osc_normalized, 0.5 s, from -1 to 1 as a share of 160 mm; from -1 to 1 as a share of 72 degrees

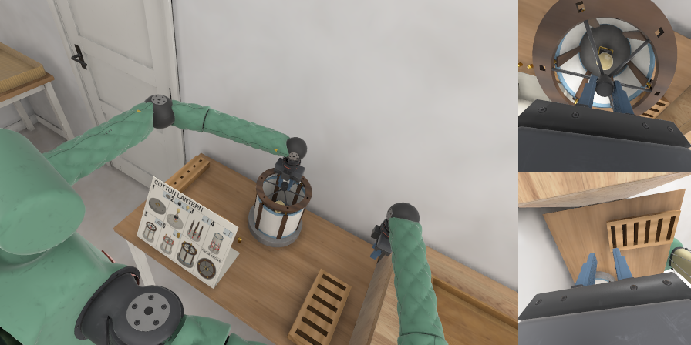R 699 -654 1081, 0 0 -100, -100 -5 0, 30. L 814 -248 1045, 0 0 -100, 9 -100 0, 29. Base. Camera 2 -463 1981, 63 26 -73, 49 -86 11

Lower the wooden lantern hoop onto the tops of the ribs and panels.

[0.000, -0.002, -0.001, 0.000, 0.000, 0.000, 0.45, -0.003, -0.003, -0.030, 0.000, 0.000, 0.000, 0.58, 0.000, 0.000, 0.000]
